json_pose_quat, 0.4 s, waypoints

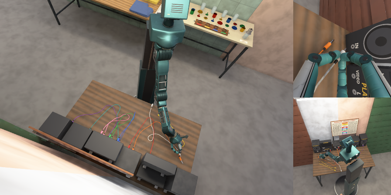R 640 183 104, 80 28 -53, 54 -73 42, 3, tips 0 -13 152, 3 2 147, -11 6 152. Base. Camera 807 -231 1374, -46 12 -88, 6 99 11
{"arm": {"position": [0.640, 0.183, 0.104], "rotation": [0.043, 0.795, 0.367, 0.481], "gripper": 0.003, "thumb": [0.000, -0.013, 0.152], "index": [0.003, 0.002, 0.147], "middle": [-0.011, 0.006, 0.152]}, "base": [0.000, 0.000, 0.000]}

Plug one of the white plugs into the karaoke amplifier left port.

{"arm": {"position": [0.643, 0.185, 0.103], "rotation": [0.048, 0.795, 0.361, 0.484], "gripper": 0.000, "thumb": [0.000, -0.011, 0.151], "index": [0.007, 0.005, 0.151], "middle": [-0.008, 0.003, 0.151]}}
